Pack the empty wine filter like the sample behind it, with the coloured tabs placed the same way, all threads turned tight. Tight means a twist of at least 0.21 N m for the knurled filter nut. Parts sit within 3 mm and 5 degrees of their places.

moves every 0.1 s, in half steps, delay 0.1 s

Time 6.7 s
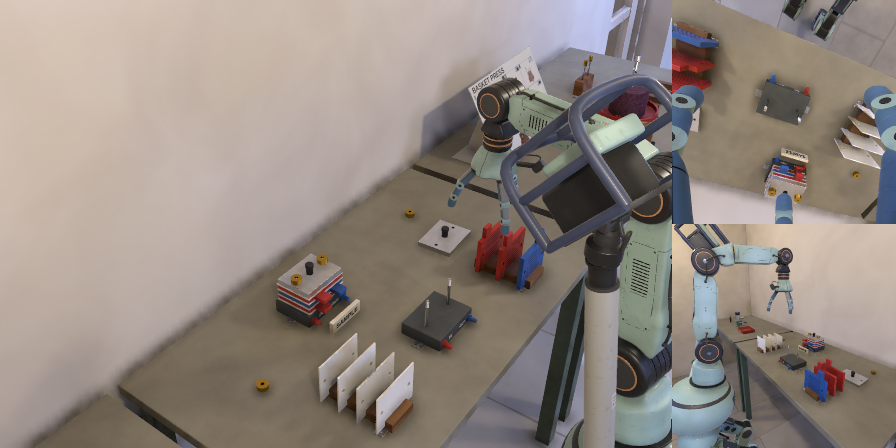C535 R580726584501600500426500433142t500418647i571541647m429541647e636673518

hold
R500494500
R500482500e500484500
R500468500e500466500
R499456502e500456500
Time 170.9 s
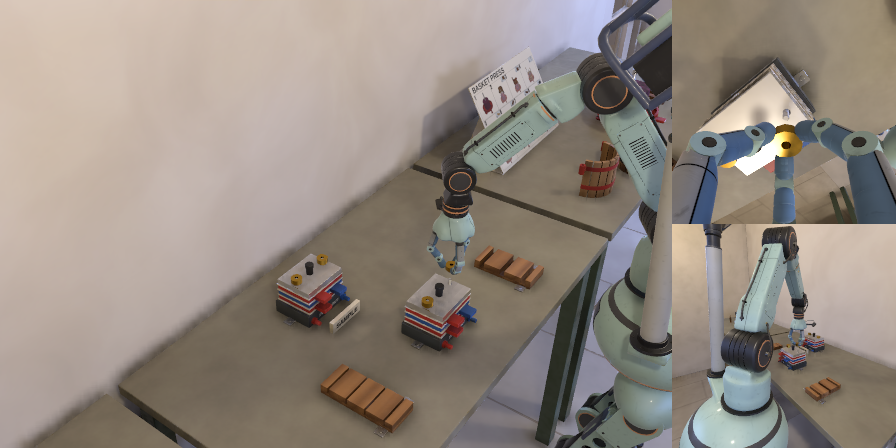C535 R565778602500600500596500474022t500483646i517510646m483510646e634661599

hold
R500502500
R499510501
R497520503
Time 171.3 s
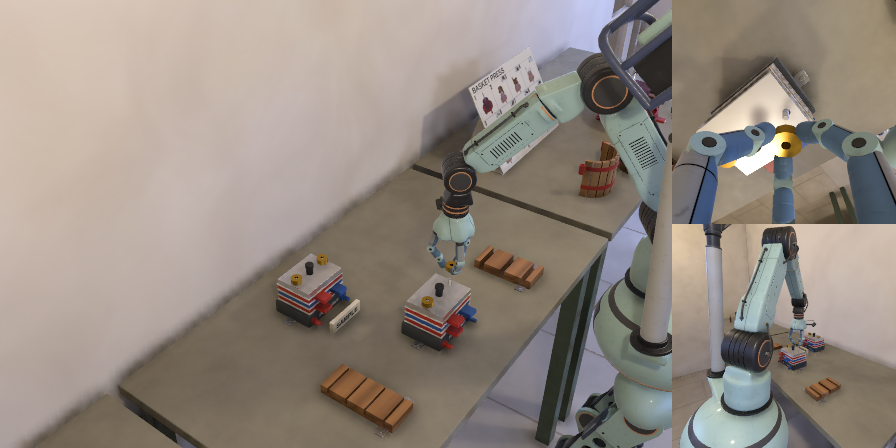C535 R565778602500600500596500474022t500483646i516511646m482509646e634661599

R497524503
R500524503
R501518501i485491492m517491491
R500514500
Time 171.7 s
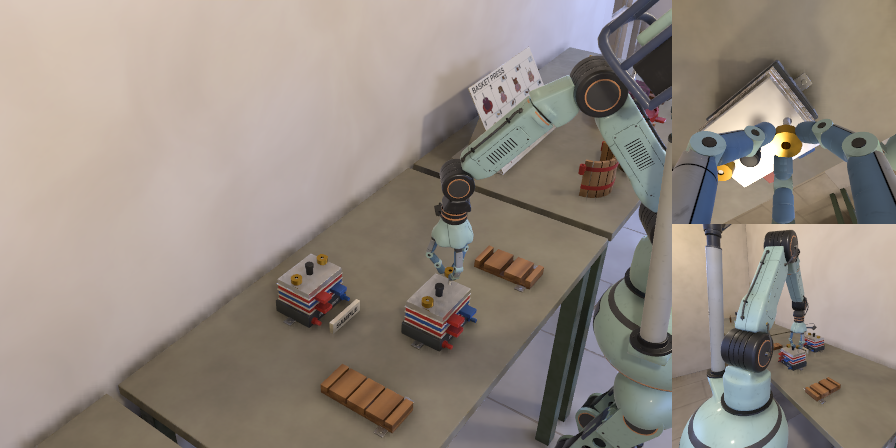C535 R565783602500600500596500474022t500483646i516510646m482510646e631663599

R500514500
R500516500
R500516500
R500516500
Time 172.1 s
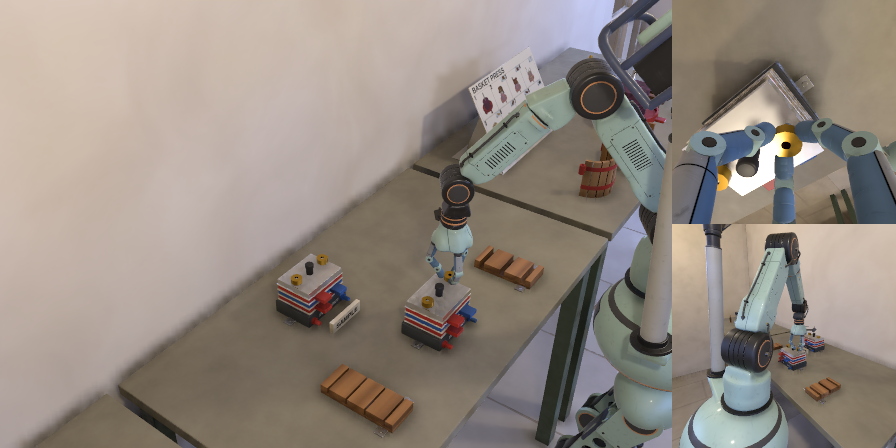C535 R565786602500600500596500474022t500483646i517510646m483510646e630664599

R500510500
hold
hold
R500500500500546500500
R500498500500592500500
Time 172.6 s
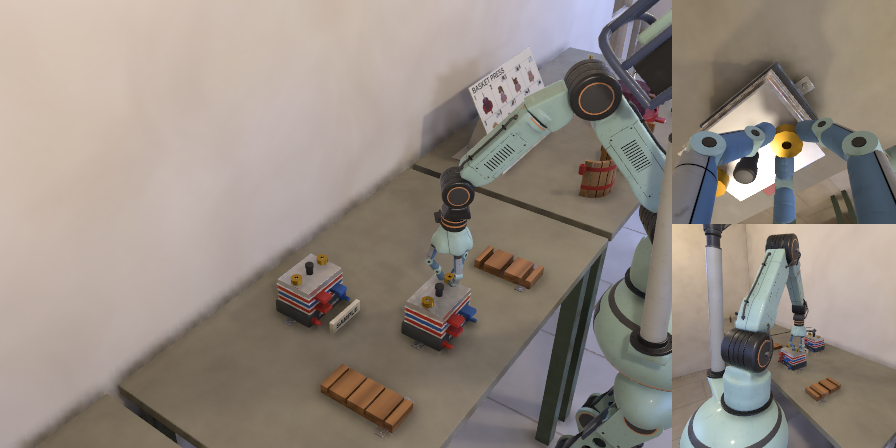C535 R565788602500600500596500474022t500483646i517510646m483510646e629665599

R501496501500608500500i482493491m515489491
R501496501500610500500
R501496501499612501500
R501496501499610501500
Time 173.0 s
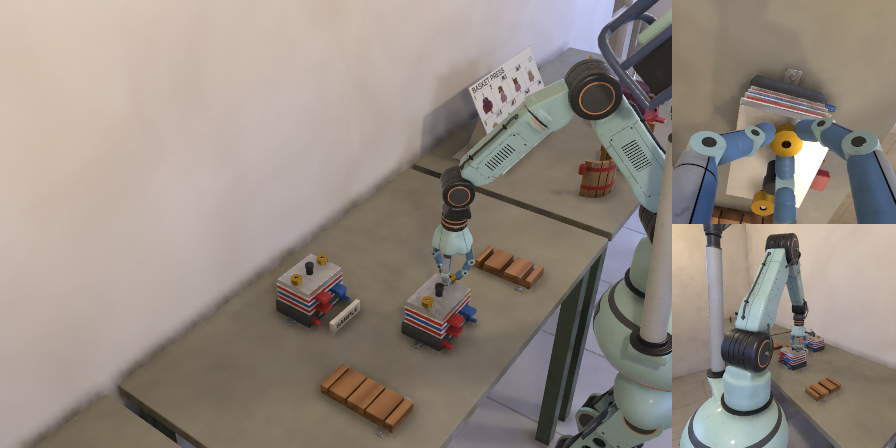C535 R565787602500600500553500415022t500483646i518509646m485512646e629665599

R503498500499610499500t500511495i481496491m513486491
R501496499500612497500
R501496499499610499500
R501496499500612500500
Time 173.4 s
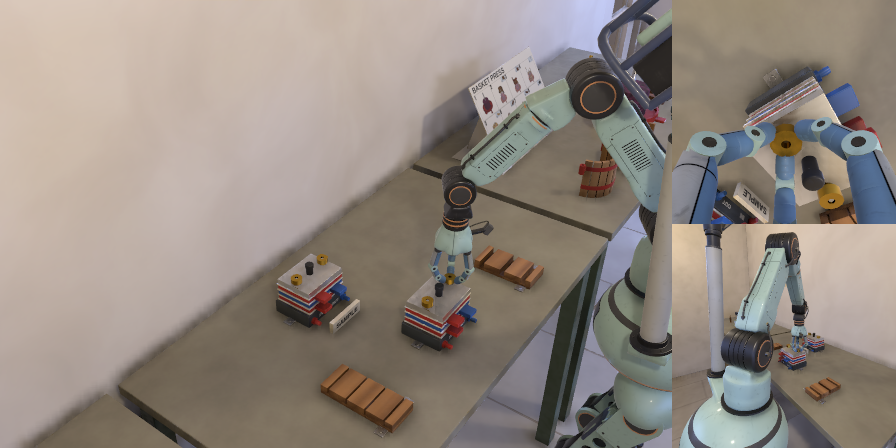C535 R566787603500600500463500407022t500483646i517509646m483511646e630664599

R501496499500612500500
R501496499497610500500
R501496499497612500500
R501496499500610500500
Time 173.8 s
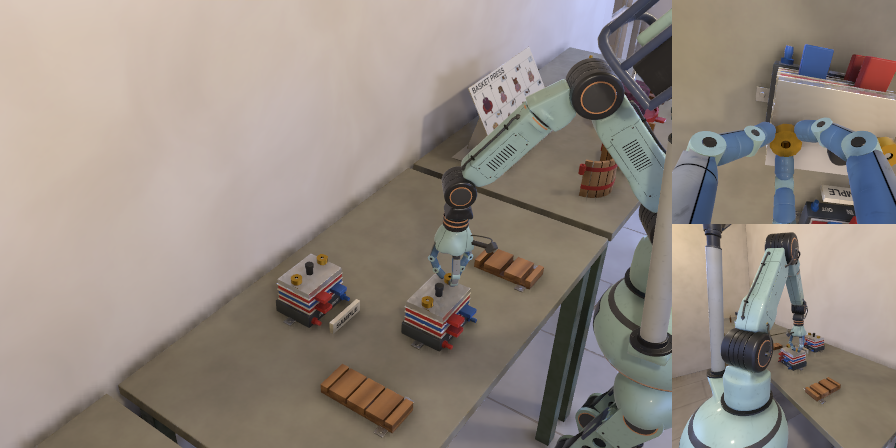C535 R566787602500600500410500456022t500483646i517509646m483510646e630664599

R500496497500610500500
R500496497499612501500
R500498497497612500500i481499491m515486490
R500498497499610499500
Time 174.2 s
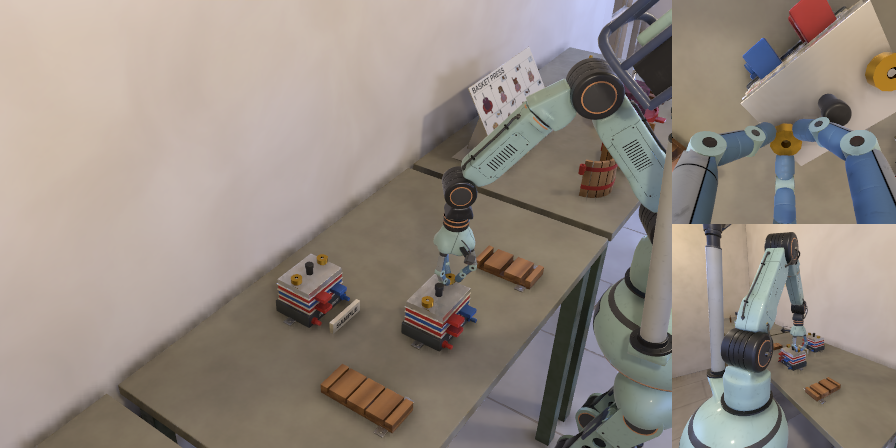C535 R566787602500600500407500536021t500483646i517508646m483511647e630664599

R500496500500610500500
R500496500500612500500i483495492m517488491
R500496500499610499500
R500496500499610499500
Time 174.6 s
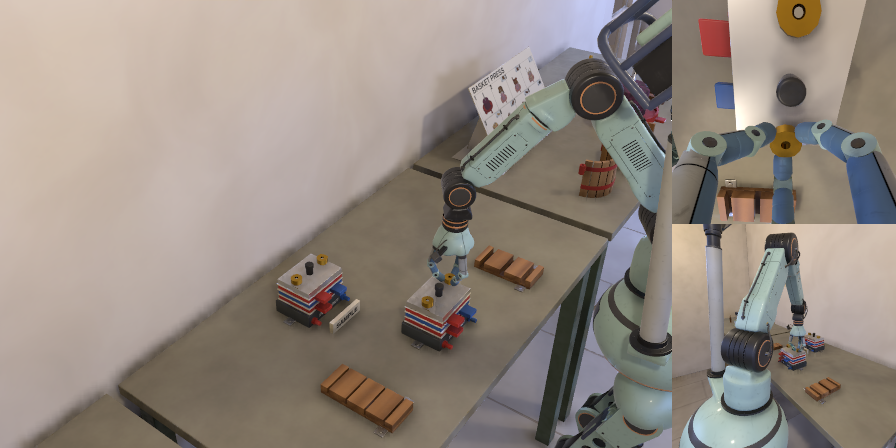C535 R566787601500600500465500594022t500483646i516511646m481510647e629664599

R501496499500610500500
R501496499500610500500
R501496499500610500500i484494491m518488489
R501496499500610500500
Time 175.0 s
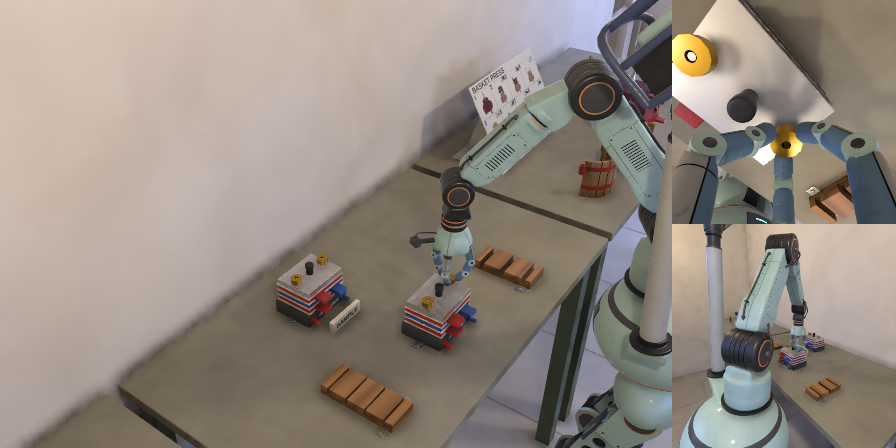C535 R565787601500600500545500589022t500484646i516511647m481510647e629665599

R501496499500610500500
R501496499499602501500
R501496499499564501500
R501496499500522500500
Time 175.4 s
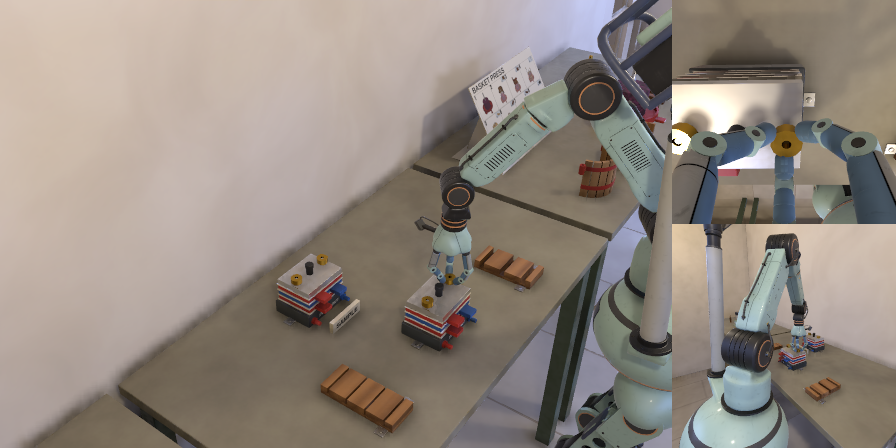C535 R565788602500600500596500529022t500484646i517510646m482510646e629665599

hold
Rm516488490
Rt500508496i487496494m513491493
R503494497500496500500t500503499i495499498m504497498
R503492497500486500500t500499500i501501500m499500500
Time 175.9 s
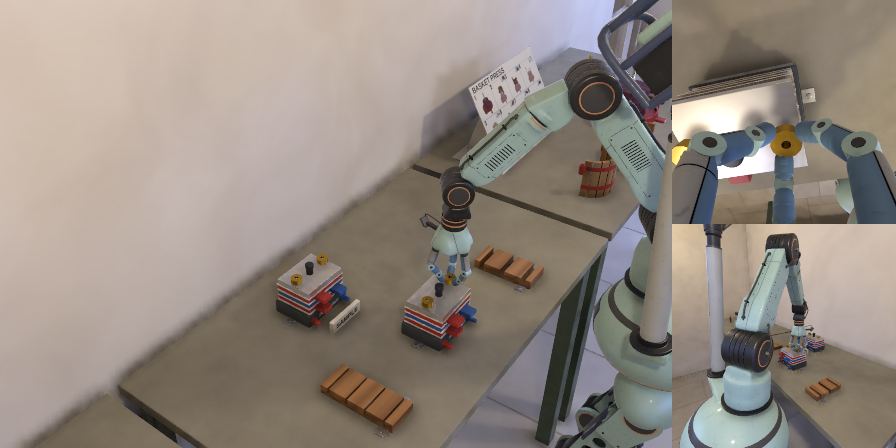C535 R565787602500600500598500519022t500483646i517510646m482510646e629665599

R503490497500446500500t500497500i502502500m497502500
R503492497501404499500t500497500i503502500m497502500
R501496499501386499500
R501500499500380500500t500497500i501500500m500501500
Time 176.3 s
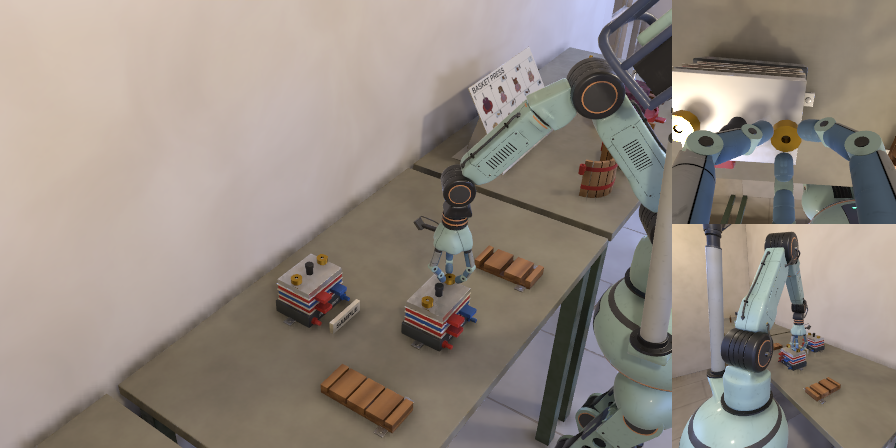C535 R565786602500600500584500554028t500480647i519512647m480512647e630664599

R503500500500380500500m501500500
R501500501500382500500t500498500
R500500500500382500500
R500500500501382499500t500499500
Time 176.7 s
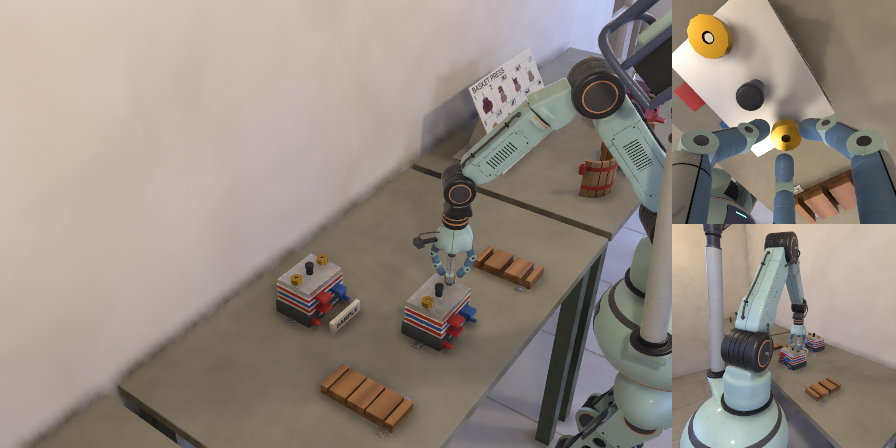C535 R566786602500600500510500600031t500477647i520512647m479512647e630664599

R500500500503382500500
R500500500501382501500
R501500501500382500500
R501500501500380500500
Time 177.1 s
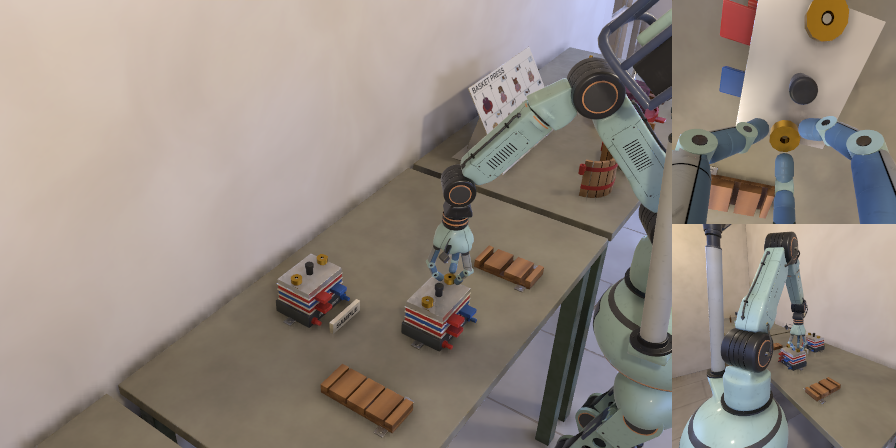C535 R566786602500600500429500570031t500476647i520512647m480512647e630664599

R500500500500382500500
R500500500501382499500
R500500503501382499500
R499500501500382500500
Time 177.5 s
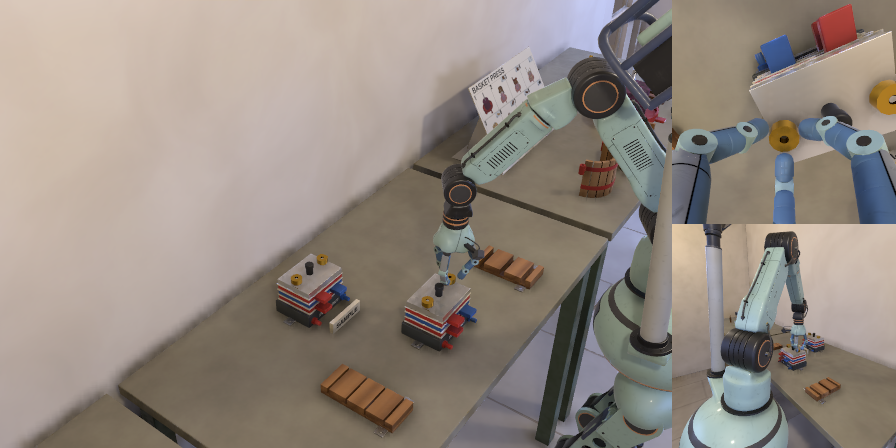C535 R566786602500600500401500488031t500476647i520512647m480512647e630664599

R500500500501380501500
R500500500501380501500
R500500500500382500500
R499500501501382499500
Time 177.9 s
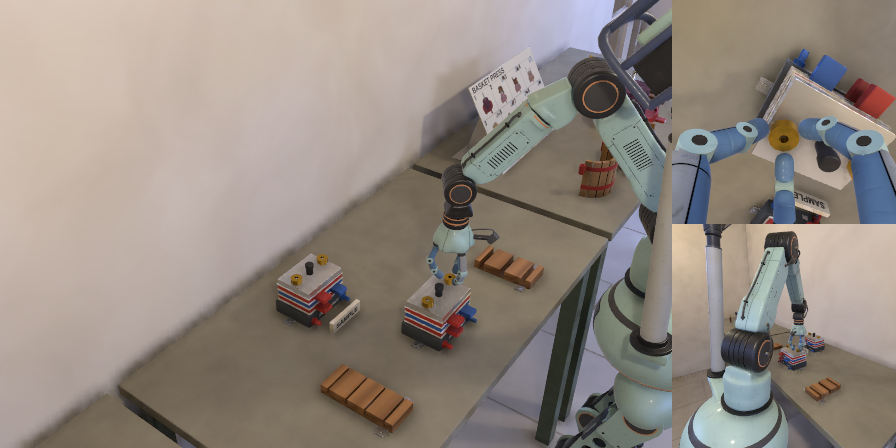C535 R566786602500600500447500415031t500476647i520512647m480512647e630664599

R499500501503382500500
R499500499501382501500
R499500499500382500500
R500502500500380500500
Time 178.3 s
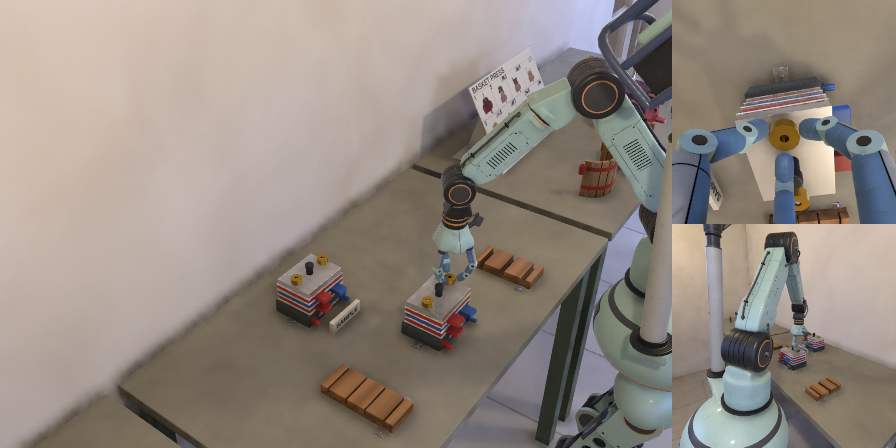C535 R566786602500600500532500405031t500476647i520512647m480512647e630664599

R500504500500384500500
R500502500501390501500
R500500500501432501500
R500500500500476500500
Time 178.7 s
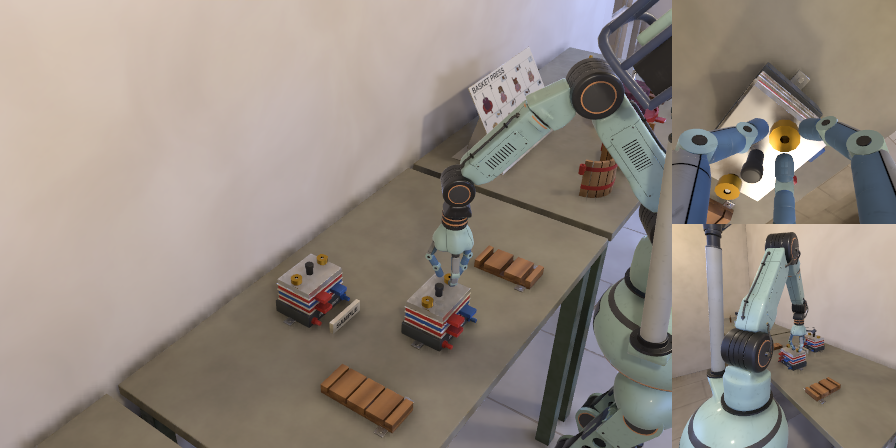C535 R565786602500600500595500470031t500476647i520512647m480512647e630664599

hold
R500500500500500500500
Rt500505500i495497500m504497500
R500500500500504500500
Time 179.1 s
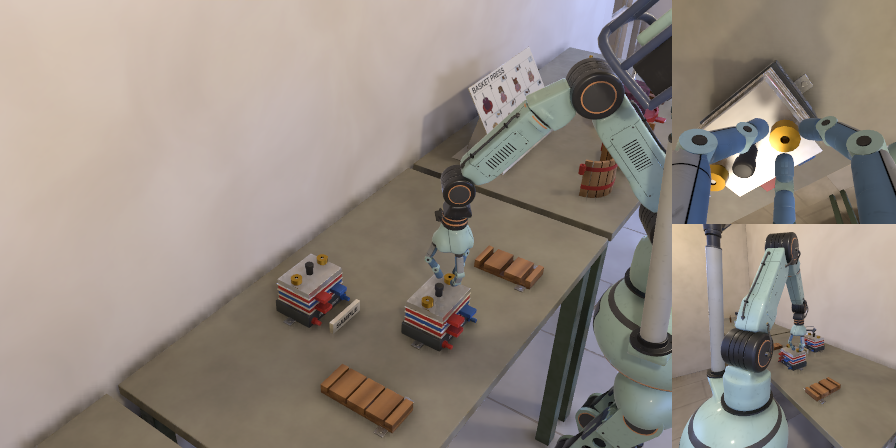C535 R566786602500600500597500474029t500477647i519511647m480512647e630664599

R500500500500514500500t500505500i495497500m504497500
R499500501500554500500t500501500i498499500m501499500
R499500501500596500500t500504498i494497497m505497497
R500502500500614500500t500507496i489495494m509495495
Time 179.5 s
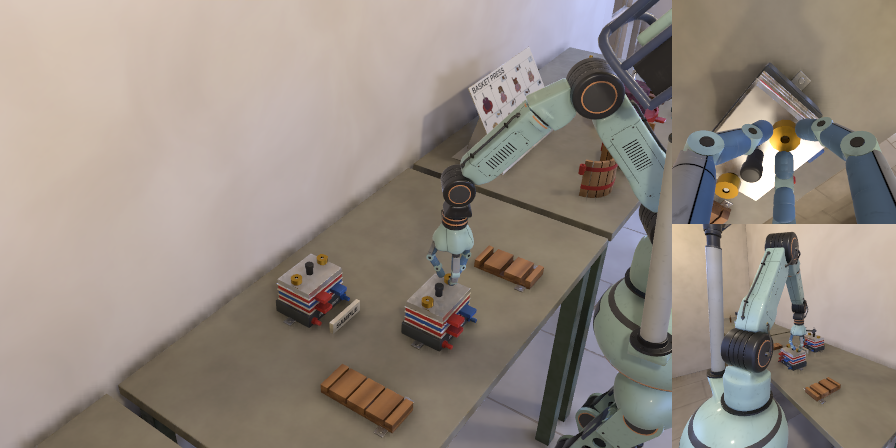C535 R565786602500600500579500439024t500480647i518509648m483510647e630664599

R501500499500616500500t500509496i486494493m511493494
R501500499497618500500i487495494
R500500500497618500500t500508497
R500500500500620500500m510495496
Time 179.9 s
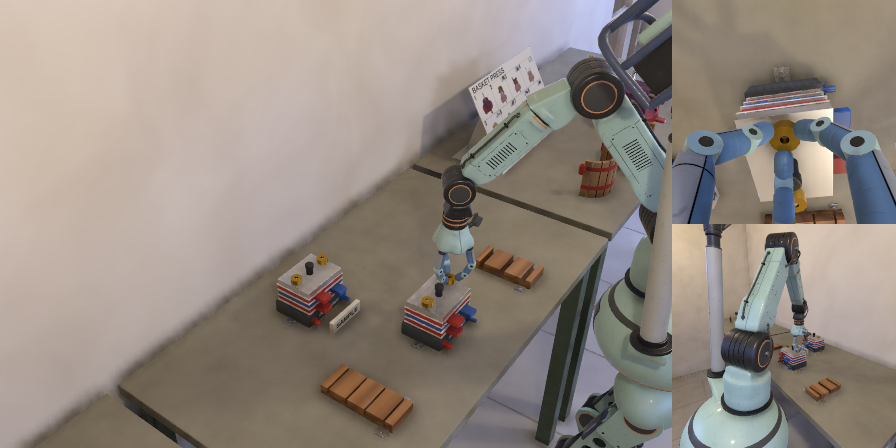C535 R566786602500600500503500400022t500481646i517508647m484509646e630664599

R501500499500618500500i487496494
R501500499499618499500
R501500499497618500500t500505498i491499496m506497497
R499502499500620500500
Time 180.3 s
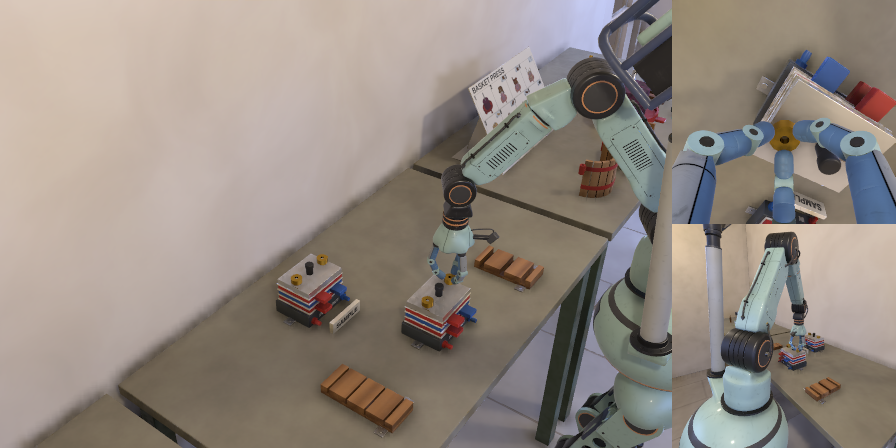C535 R566786602500600500431500427021t500482646i516508646m484509646e630664599

R499502499500618500500t500504498i493499497
R499502499497618500500
R500502500497618500500
R500504500500620500500i495500499m505496498
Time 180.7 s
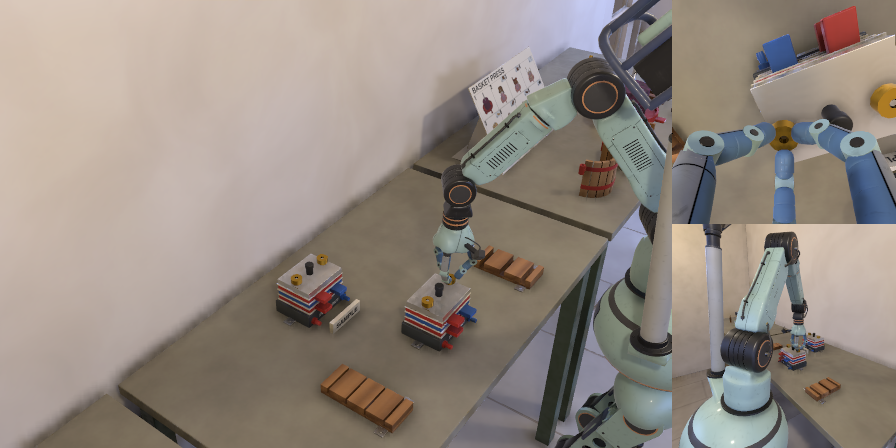C535 R566786602500600500400500507018t500483645i514508645m485510646e630664599

R500504500500620500500i495498498
R500504500499618499500t500502499i494497498m505496498
R500504500499618499500t500503499i493497497m507495497
R501504499500618500500t500504499i492497497
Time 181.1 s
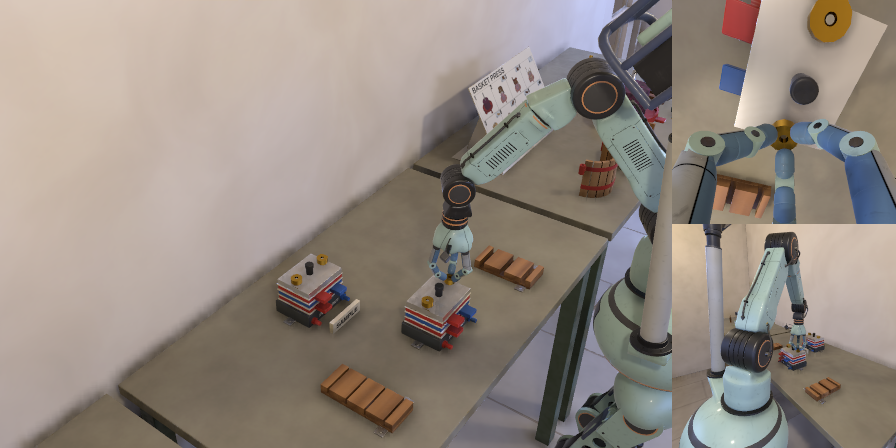C535 R565786602500600500444500583016t500485644i514507645m486509645e630664599

R501504499499618501500i491497496m508495496
R501504499497618500500
R501504499499620499500t500502499
R500504497499620499500
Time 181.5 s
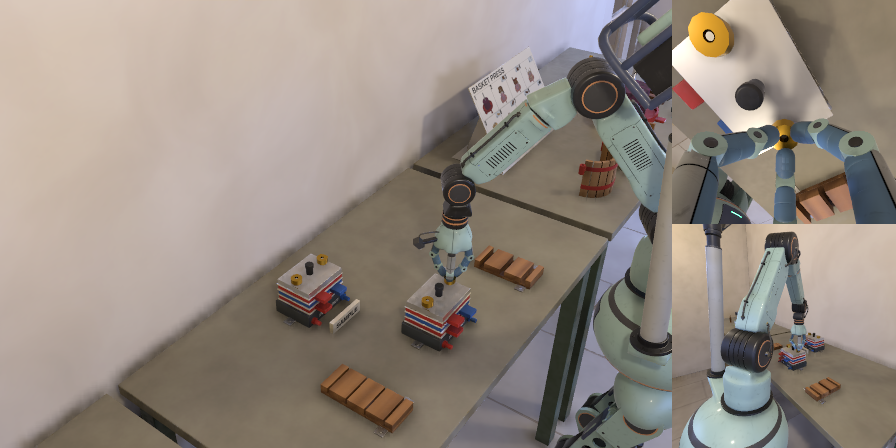C535 R566786602500600500529500596015t500487644i515507645m486509645e630664599

R500504497500618500500
R499504499500618500500
R499504499499610499500
R499504499500570500500
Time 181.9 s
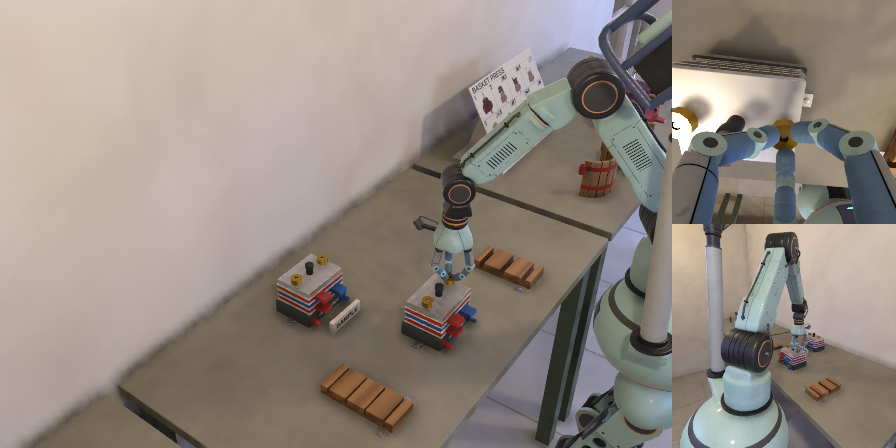C535 R566786602500600500596500529015t500487644i515507645m486509645e630664599

hold
R499504499499504501500
hold
hold
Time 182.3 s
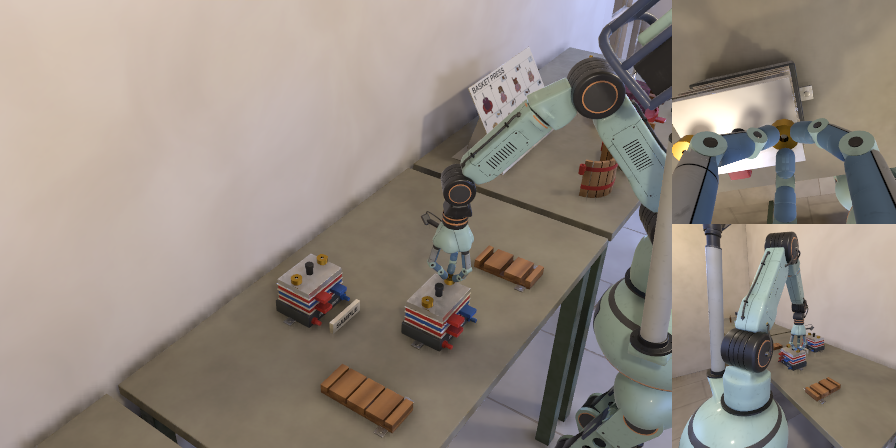C535 R566786602500600500598500518015t500487644i515507645m486509645e630664599

R497504497500496500500
R497502497500484500500t500499500i494499498m504496498
R499502496500444500500t500494502i501502500m498500500
R500500497500404500500t500490502i506504501m493503501
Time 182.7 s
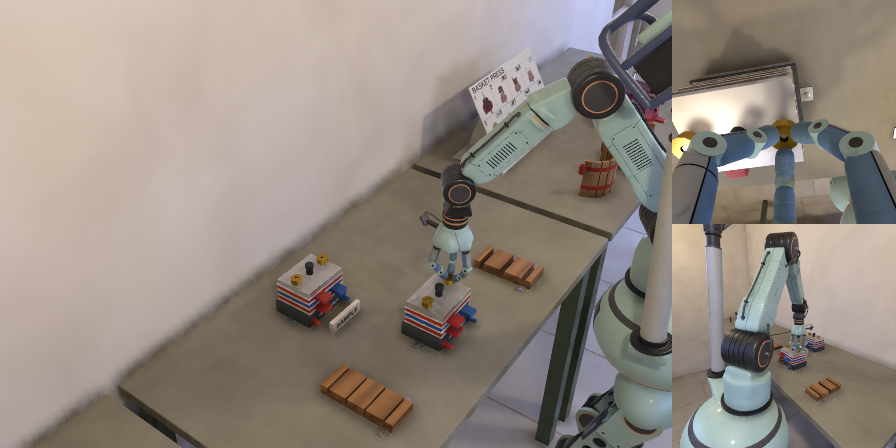C535 R566786602500600500596500528015t500486644i514508645m486508645e630664599

R499500499500384500500t500490503i507503502
R500502500500380500500i507503502
R500502500500382500500t500498501i503502501
R501500499500382500500
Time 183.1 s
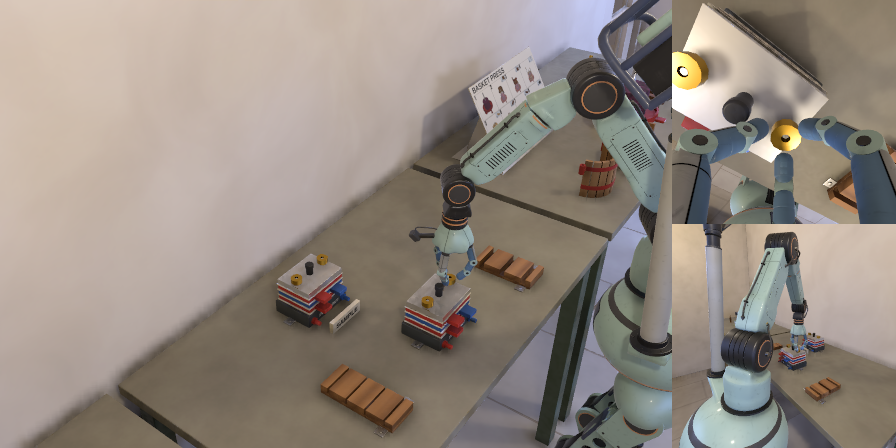C535 R566786602500600500532500595032t500476647i521512647m480512646e630664599

R501500499501382501500
R501500501501382501500i499500500
R501500501500380500500
R500500500501382499500
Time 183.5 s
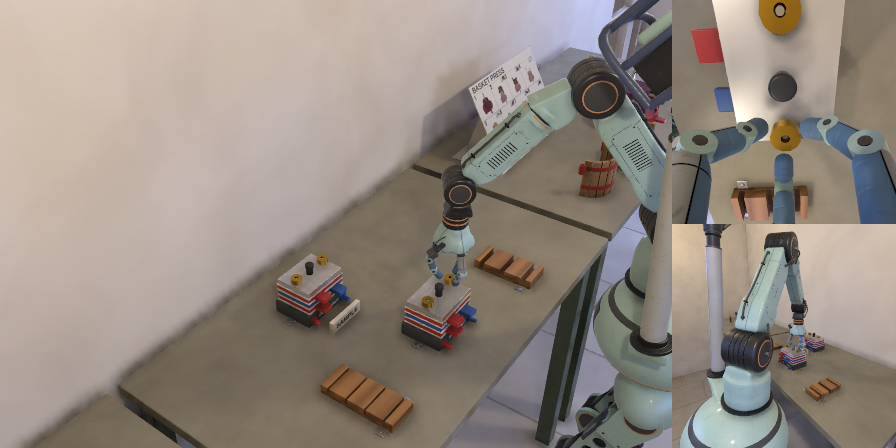C535 R566786602500600500456500590032t500476647i521512647m479512646e630664599

R500500500501382499500
R500500500500382500500
R500500503500382500500
R500500503501382501500
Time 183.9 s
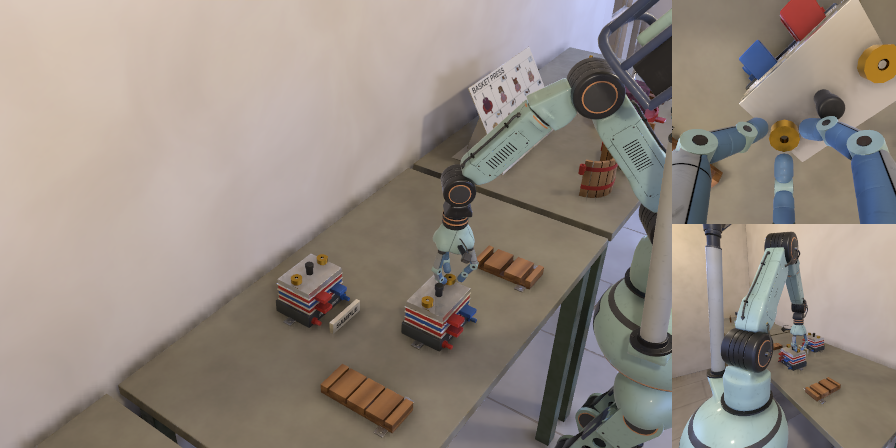C535 R566786602500600500401500511032t500476647i521512647m479512646e630664599

R500500500501380501500
R500500500501382499500
R500500500501382499500
R499500501500382500500
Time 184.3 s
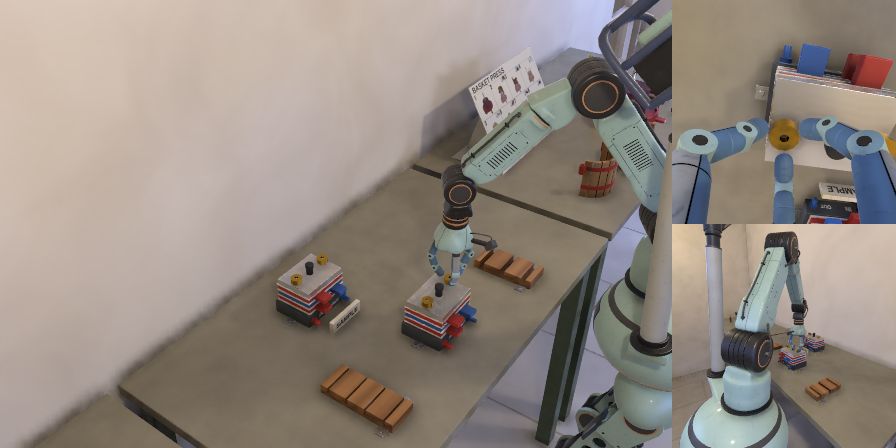C535 R566786602500600500422500437032t500476647i521512647m479512646e630664599

R499500501500382500500
R500500500501382501500
R500500500501382501500
R500500500503382500500
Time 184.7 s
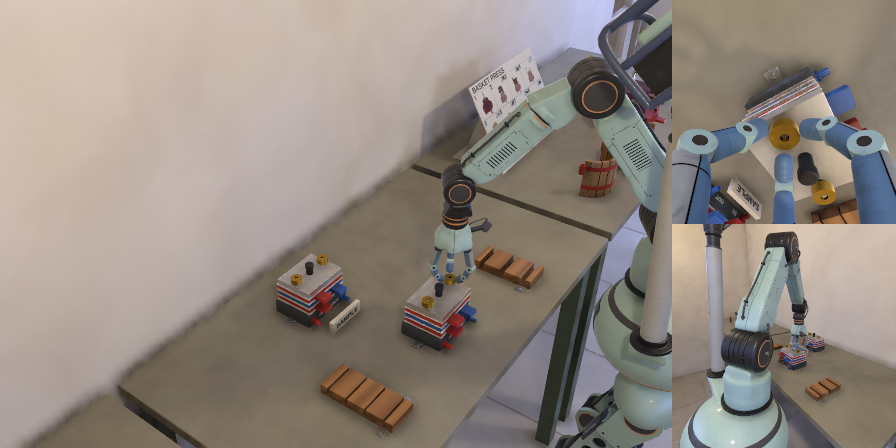C535 R566786602499600500510500401032t500476647i521512647m479512646e630664599

R499502499501380499500
R499502499500382500500
R500504500500382500500
R500504500501390501500
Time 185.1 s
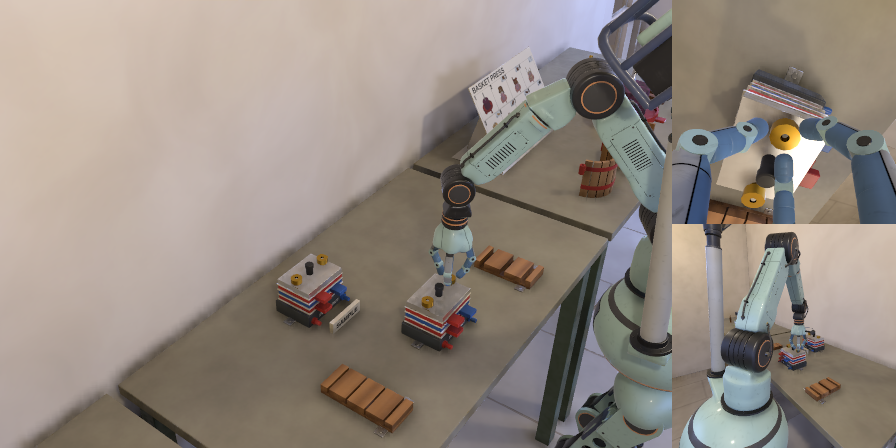C535 R566786602500600500584500446032t500476647i521512647m479512646e630664599

R499502499501432501500
R500500500500476500500
hold
hold
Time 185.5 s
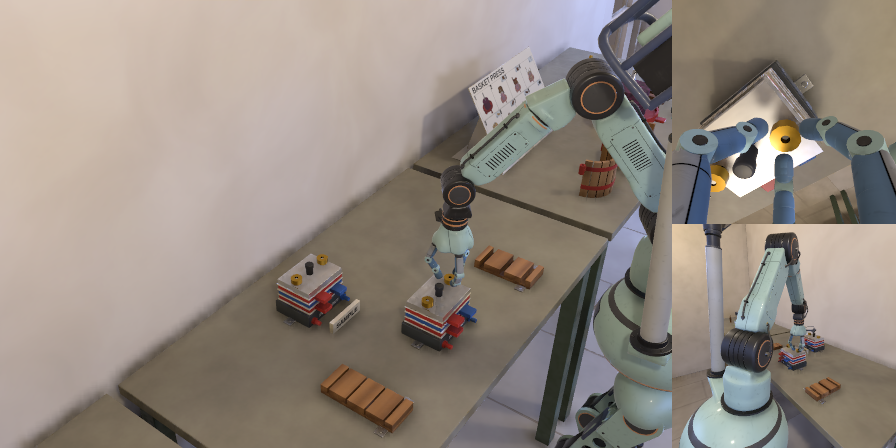C535 R565787602500600500597500474032t500476647i521512647m479512646e630664599

R500500500500504500500t500506500i495497500m503498501
R500500500500514500500
R500500500500554500500t500506499i495497499m504498500
R500500500500596500500t500501499i499499499m505497499
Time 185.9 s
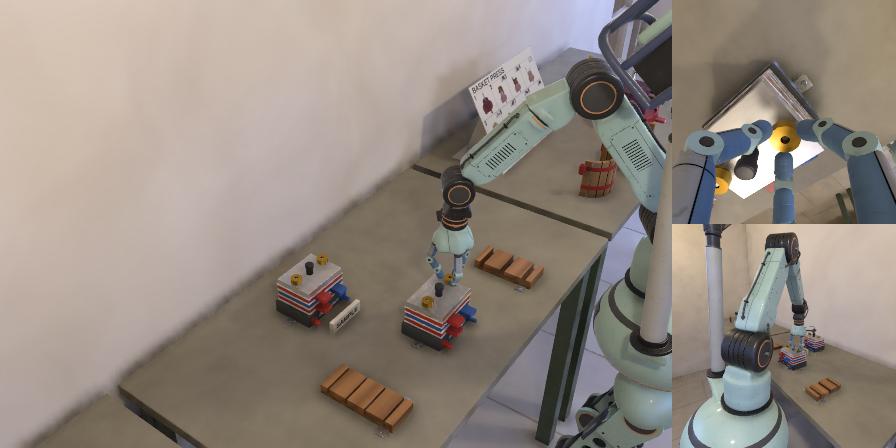C535 R565787602500600500594500465025t500480647i518510647m482510647e630664599

R500500500500614500500t500502499i497499499m501499499
R500500500500616500500t500505498i492498497m505496497
R500500500497618500500t500509497i488496495m509494496
R501500499497620500500t500510496i485495494m511493495
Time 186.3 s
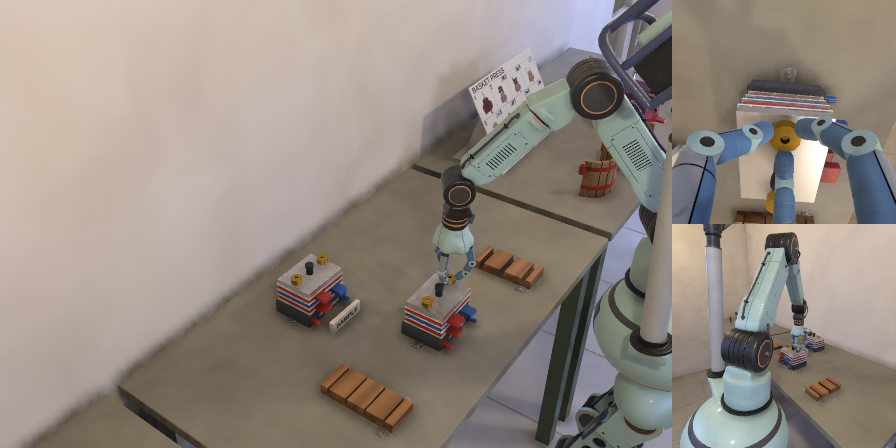C535 R566787602500600500536500407023t500481647i518509647m483510646e630664599

R501500499500618500500
R501500499500618500500
R500500500499620499500i487496494
R500500500499620499500m511493494
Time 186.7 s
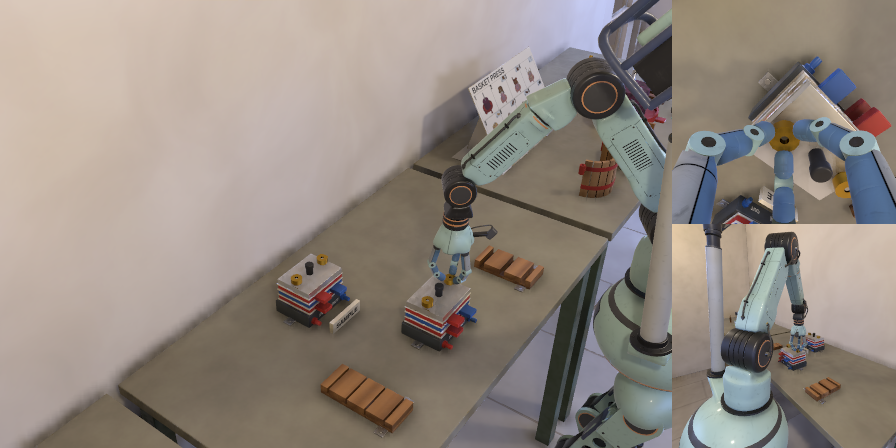C535 R566787602500600500440500420021t500482646i517508647m483510647e630664599

R499500499500620500500t500506498i491498497m507495497
R499500499499618501500
R500500500499618501500
R500500500500620500500
